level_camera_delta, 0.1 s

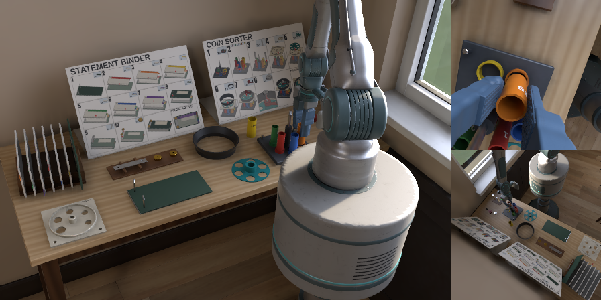R 289 992 1459, 1 100 0, 40 0 -92, 28. Base. Camera 1076, 2 59 81, 100 -3 0

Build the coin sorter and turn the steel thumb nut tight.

R500505500500500500492 B500500500
